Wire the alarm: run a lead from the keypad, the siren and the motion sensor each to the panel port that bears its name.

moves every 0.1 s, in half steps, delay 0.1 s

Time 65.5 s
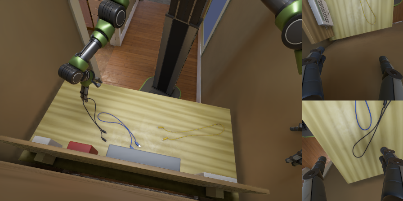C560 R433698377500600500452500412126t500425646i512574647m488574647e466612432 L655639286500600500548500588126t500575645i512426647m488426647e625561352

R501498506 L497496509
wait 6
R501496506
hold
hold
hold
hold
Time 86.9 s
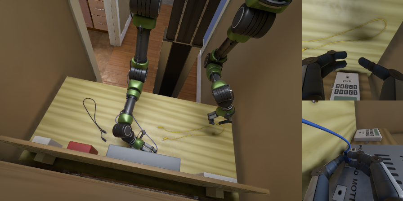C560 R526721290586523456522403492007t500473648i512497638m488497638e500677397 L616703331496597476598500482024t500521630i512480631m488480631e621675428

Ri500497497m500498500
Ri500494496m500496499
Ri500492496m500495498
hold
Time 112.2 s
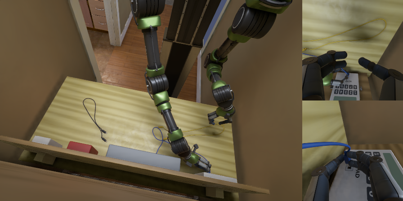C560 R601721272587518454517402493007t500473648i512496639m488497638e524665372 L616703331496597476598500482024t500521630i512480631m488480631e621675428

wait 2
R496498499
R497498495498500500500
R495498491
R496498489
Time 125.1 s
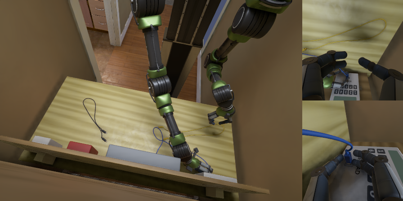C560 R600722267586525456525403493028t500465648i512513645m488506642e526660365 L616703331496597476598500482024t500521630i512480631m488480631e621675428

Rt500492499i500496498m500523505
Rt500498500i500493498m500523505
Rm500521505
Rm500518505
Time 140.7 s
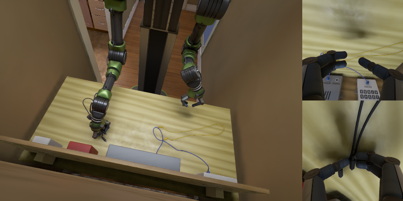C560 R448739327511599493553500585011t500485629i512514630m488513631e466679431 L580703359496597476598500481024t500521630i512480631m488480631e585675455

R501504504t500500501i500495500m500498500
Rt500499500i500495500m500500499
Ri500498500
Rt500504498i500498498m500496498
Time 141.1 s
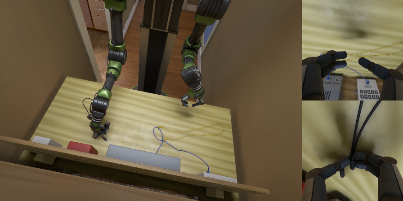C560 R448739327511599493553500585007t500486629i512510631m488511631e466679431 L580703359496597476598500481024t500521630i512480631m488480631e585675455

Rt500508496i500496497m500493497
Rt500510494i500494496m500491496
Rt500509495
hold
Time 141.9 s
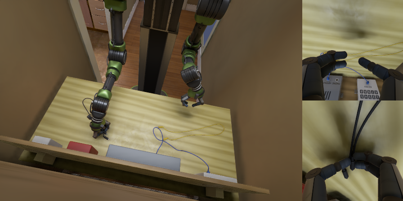C560 R448740328511599493553500585005t500488628i512510630m488510630e466679431 L580703359496597476598500481024t500521630i512480631m488480631e585675455

R498444500498510500500
R492436497500530500500
R485438492500550500500
R480450487500566500500
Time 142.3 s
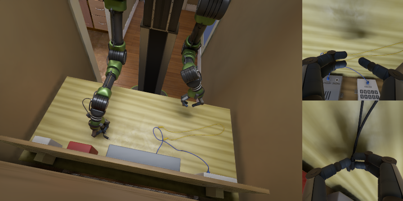C560 R448734327511599492556500583005t500488628i512510630m488510630e466679431 L580703359496597476598500481024t500521630i512480631m488480631e585675456

R476462484500574500500
R474474484500578500500
R474478484500580502500
R476480484500580502500
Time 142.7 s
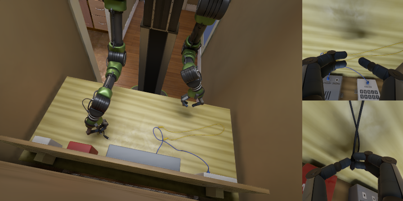C560 R444727325508599489584500555004t500488628i512510630m488510630e466678426 L580703359496597476598500481024t500521630i512480631m488480631e585675455

R476482482500578502500
R475486476500578502500
R473490468500576500500
R474500456500562500500
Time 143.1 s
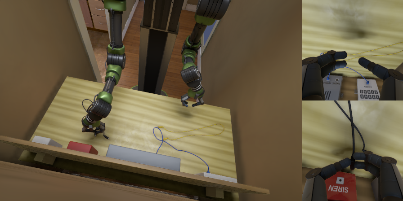C560 R440724322502599487599500515004t500488628i512510630m488510630e466675418 L580703359496597476598500481024t500521630i512480631m488480631e585675456

R478510448500542500500
R485516453500524502500
R491514466
R495508481
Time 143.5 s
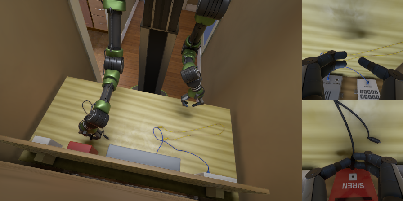C560 R437725315498599487599500488004t500488628i512510630m488510630e465670405 L580703359496597476598500481024t500521630i512480631m488480631e585675456

hold
hold
hold
hold
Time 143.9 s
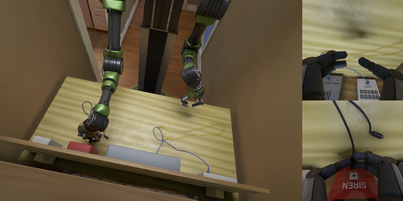C560 R436726312497599487599501485004t500488628i512510630m488510630e464669403 L580703359496597476598500481024t500521630i512480631m488480631e585675456

R501498496500498500500
R500498490500496498500
R497498479502492498500
R494500471504490499500
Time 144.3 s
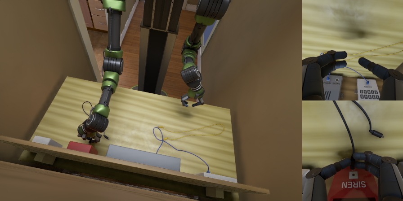C560 R436726311498599487599501486004t500488628i512510630m488510630e464668402 L580703359496597476598500481024t500521630i512480631m488480631e585675456

R493500469504490501500
R494498471
R494498475
R495496477
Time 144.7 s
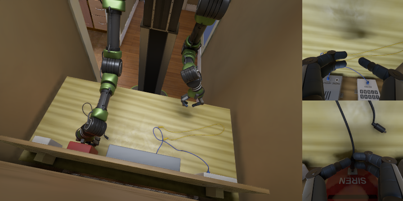C560 R435727306498599489600501491004t500488628i512510630m488510630e463665397 L580703359496597476598500481024t500521630i512480631m488480631e585675456

R494494473
R494494471
R494496473
R495498477
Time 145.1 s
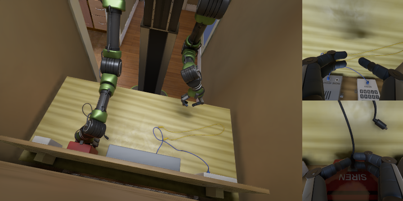C560 R435726304498599489600501491004t500489627i512510630m488510630e463663394 L580703360496597476598500481024t500521630i512480631m488480631e585675456

hold
Rt500505498i500495497m500494496
Rt500502500i500497499m500496498
Rt500500501i500498500m500497499
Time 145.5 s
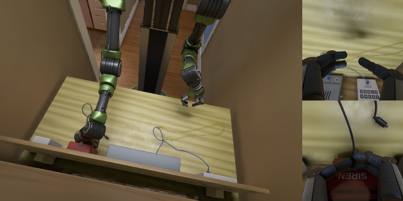C560 R434726303498599490600501491003t500490627i512510630m488510631e463662392 L580703360496597476598500481024t500521630i512480631m488480631e585675455

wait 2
R499496494t500500501i500499499m500498498
R500496502t500496501i500503500m500502499
Rt500492502i500508500m500508500
R500498502t500491501i500509500m500509500
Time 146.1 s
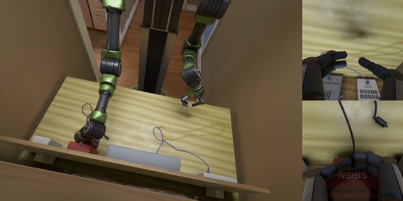C560 R434726303498599489600501491005t500488628i512511630m488511630e463662392 L580703360496597476598500481024t500521630i512480631m488480631e585675455

Rt500493501
Rm500505500
Rm500503500
R501498504m500501500
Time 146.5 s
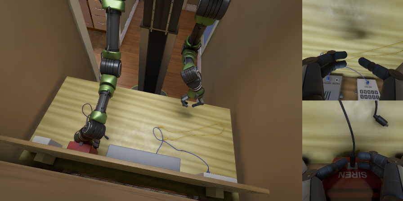C560 R434726302498599489600501491023t500479629i512519630m488519630e463663393 L580703359496597476598500481024t500521630i512480631m488480631e585675456

hold
hold
hold
hold
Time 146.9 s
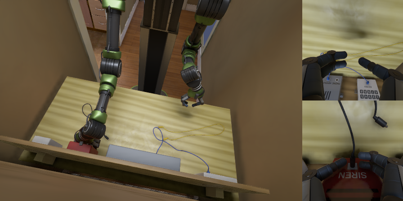C560 R434726303498599489600501491024t500479630i512520631m488520630e463663393 L580703359496597476598500481024t500521630i512480631m488480631e585675456

R501492504
R501484508
R502466512
R505452523
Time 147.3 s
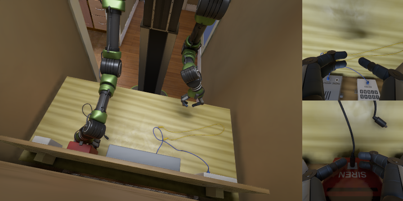C560 R435725303498599489600501491024t500479630i512520631m488520630e463663394 L580703359496597476598500481024t500521630i512480631m488480631e585675456

R515442549500490500500
R527442573500478500500
R539464575498458498500
R548492560498442498500
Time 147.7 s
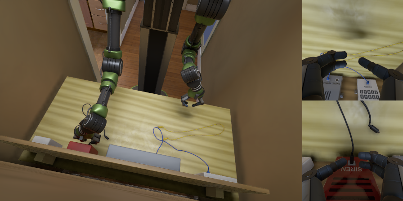C560 R436717309499599489600501495024t500479630i512520631m488520630e464668400 L580703359496597476598500481024t500521630i512480631m488480631e585675456

R553516540498430498500
R555530526498424500500
R554538520498422500500
R550542518498424500500
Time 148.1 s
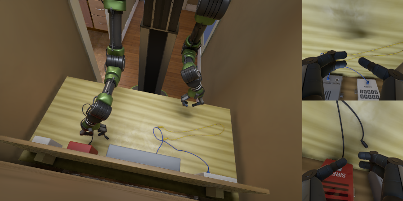C560 R444718317504599488596500529024t500479630i512520631m488520630e466674414 L580703359496597476598500481024t500521630i512480631m488480631e585675456

R544548515498434498500
R535552511498448498500
R523546508498466500500
R511538506
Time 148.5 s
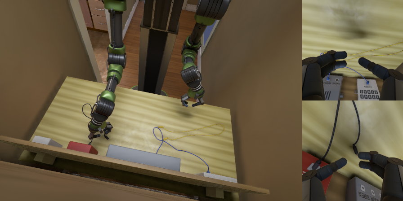C560 R451724319508599490580500560024t500479630i512520631m488520630e467677421 L580703359496597476598500481024t500521630i512480631m488480631e585675456

hold
hold
hold
hold
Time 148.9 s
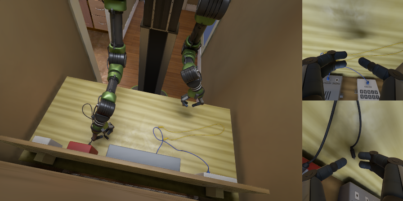C560 R453730319509599490573500568024t500479630i512520631m488520630e467677423 L580703359496597476598500481024t500521630i512480631m488480631e585675456

R500500502
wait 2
R500506500500494500500
R500516500500488500500
R500530500500482500500
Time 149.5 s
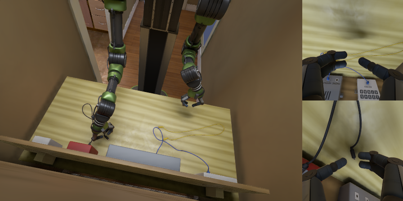C560 R453730319509599490573500569024t500479630i512520631m488520630e467677423 L580703359496597476598500481024t500521630i512480631m488480631e585675456

R502542498500478500500
R502544500500482500500
R500538500
R500528502
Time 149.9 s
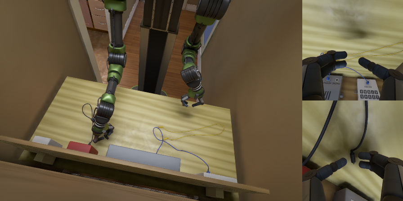C560 R453735319510599492566500575024t500479630i512520631m488520630e467677423 L580703359496597476598500481024t500521630i512480631m488480631e585675456

R500520502
hold
hold
hold
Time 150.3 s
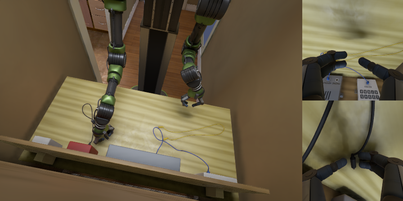C560 R453739319510599491564500577024t500479629i512520630m488520630e467677423 L580703359496597476598500481024t500521630i512480631m488480631e585675456

hold
Rt500504500i500496500m500496500
Rm500495500
Rt500504500i500496500m500495500
Rt500504501i500496501m500495500
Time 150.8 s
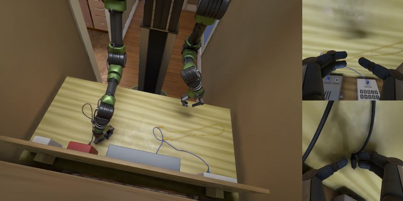C560 R453740318510599491564500577019t500482629i512517630m488518630e467677423 L580703359496597476598500481024t500521630i512480631m488480631e585675455

Rt500504501i500496501m500495500
Rt500504501i500496501m500495500
Rt500504500i500495500m500495500
Rt500499500i500495500m500499500
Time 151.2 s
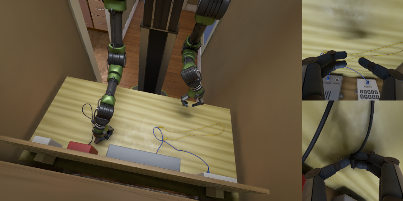C560 R453739318510599491564501577009t500486629i512513630m488512631e467677423 L580703359496597476598500481024t500521630i512480631m488480631e585675456

Ri500495500m500501500
Ri500495500
Ri500495500
Ri500495501
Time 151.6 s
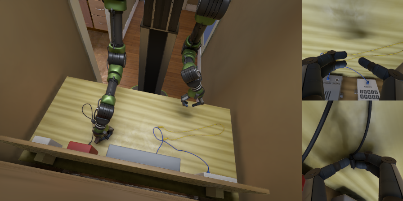C560 R453740319510599491564500577008t500485629i512509630m488512631e467677423 L580703359496597476598500481024t500521630i512480631m488480631e585675455

Ri500495500
Rt500502499i500499499m500498499
Rt500506497i500497497m500495497
Rt500509495i500494496m500492496
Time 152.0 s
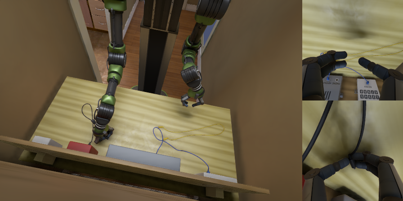C560 R453739319510599491564500577008t500485629i512506631m488513631e467677423 L580703359496597476598500481024t500521630i512480631m488480631e585675455

Rt500509495
hold
hold
R499496504
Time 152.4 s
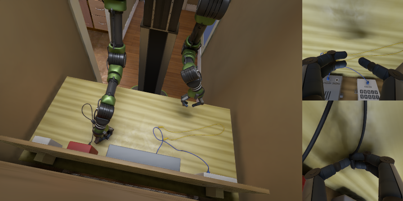C560 R453740319510599491564500577005t500487628i512507629m488511630e467677423 L580703359496597476598500481024t500521630i512480631m488480631e585675455

R502486502
R502468502
R506448501500504498500
R520428499505518497500
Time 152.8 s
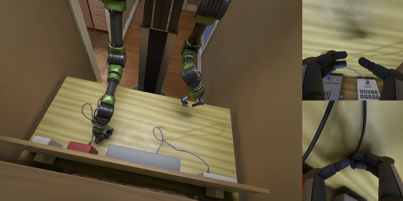C560 R453738319510599492564500577005t500487628i512507630m488511630e467677423 L580703359496597476598500481024t500521630i512480631m488480631e585675456

R539416496509536493500
R556416492511554492500
R569428488514568490500
R574446489511574494500
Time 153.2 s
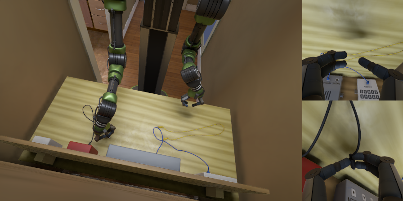C560 R458727318512599493575495566005t500487628i512507630m488511630e468676420 L580703359496597476598500481024t500521630i512480631m488480631e585675456

R578464490507578497500
R576480491501578504500
R574496489499578510500
R572512481496576514500
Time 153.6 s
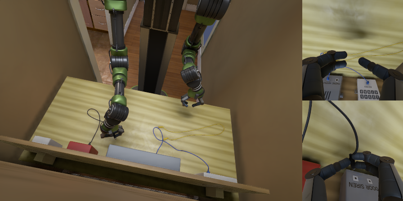C560 R470720316512599493595491531005t500487628i512507630m488511630e472673411 L580703359496597476598500481024t500521630i512480631m488480631e585675456

R565522469494572515500
R547528459494554513500
R525528453497534508500
R508522461497518504500
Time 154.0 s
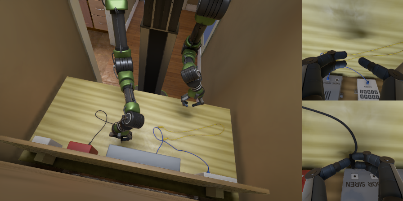C560 R480723312500599488600499492005t500487628i512507630m488511630e479668402 L580703359496597476598500481024t500521630i512480631m488480631e585675456

R498516471
R496508485
hold
R498500498
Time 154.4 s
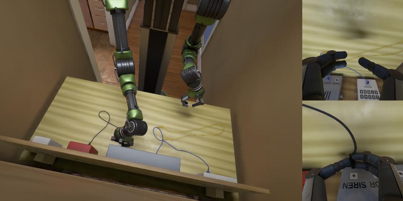C560 R481726306498599487599500485005t500487628i512507630m488511630e481663395 L580703359496597476598500481024t500521630i512480631m488480631e585675456

hold
hold
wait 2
R498498498500502500500
R497498491500506498500
